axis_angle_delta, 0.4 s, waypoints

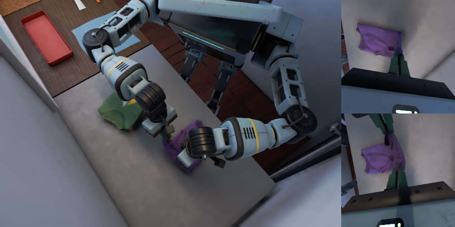R 543 42 950, 10 33 -94, 95 -30 0, 5. L 573 145 949, -4 -11 -99, 96 -30 0, 4. Base. Camera 833 185 1827, -39 -18 -90, -47 88 2

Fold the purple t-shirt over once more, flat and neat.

right position: -4.1 1.6 -1.6; rotation: -0.41 -0.91 0.11 0.3; gripper: 0.3
left position: -4.1 1.5 -1.6; rotation: 0.78 -0.63 -0.01 1.0; gripper: 0.3
base: 0.0 0.0 0.0
